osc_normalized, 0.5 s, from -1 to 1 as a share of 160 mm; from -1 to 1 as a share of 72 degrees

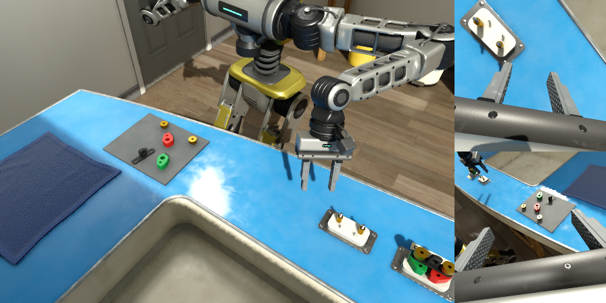R 250 -246 323, 46 77 -44, 86 -50 2, 110. L 327 477 104, 27 23 -94, 68 -73 2, 50. Base. Camera 784 671 688, -48 -51 -72, -71 70 -3

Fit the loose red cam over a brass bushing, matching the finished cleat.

[0.000, 0.000, 0.000, 0.000, 0.000, 0.000, -1.00, 0.152, -0.714, 0.022, -0.039, -0.006, -0.155, 0.08, 0.000, 0.000, 0.000]
